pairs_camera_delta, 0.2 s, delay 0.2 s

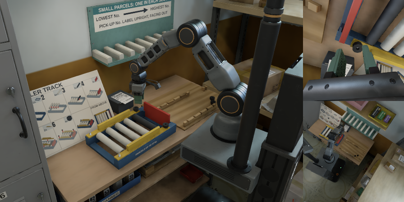R -63 -10 1442, -1 86 51, -17 50 -85, 38. Base. Camera 852, 1 -86 -51

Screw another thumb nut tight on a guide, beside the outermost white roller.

position x=+94 y=-25 z=+22 rotation rx=+0.1 ry=-21.8 rz=-13.1 grip=+3 | base forward=+0 left=+0 turn_left=+0.0
